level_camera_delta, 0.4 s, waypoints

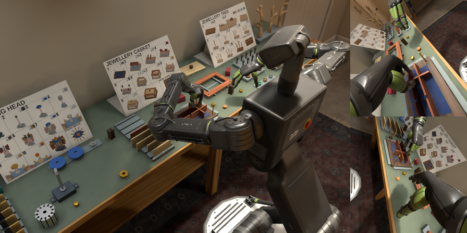R 355 998 1352, -1 100 1, -100 -1 -3, 96, tips 15 -12 123, 21 106 124, 4 106 125, -13 107 122, -28 104 102. L 99 1041 1262, 4 100 1, -70 4 -71, 15, tips 15 -26 124, 15 -68 126, 6 -44 74, -10 -40 66, -21 -39 59. Base. Camera 1125, -1 67 75, 100 1 0

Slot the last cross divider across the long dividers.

R500500500500500500500t500500500i500500500m500500500r500500500l500500500 L475452488499468500501t500500500i500500500m500501500r500500500l500500500 B500500500
